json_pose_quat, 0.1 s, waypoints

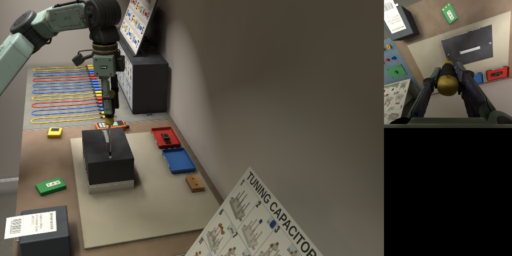R 609 -54 291, 4 -3 -100, 29 96 -1, 32. Base. Camera 473 -1078 750, 31 84 -45, 95 -31 7
{"arm": {"position": [0.609, -0.054, 0.291], "rotation": [0.022, 0.146, 0.989, -0.010], "gripper": 0.032}, "base": [0.000, 0.000, 0.000]}

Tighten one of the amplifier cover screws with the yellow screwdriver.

{"arm": {"position": [0.609, -0.055, 0.290], "rotation": [0.025, -0.220, 0.975, -0.001], "gripper": 0.023}}
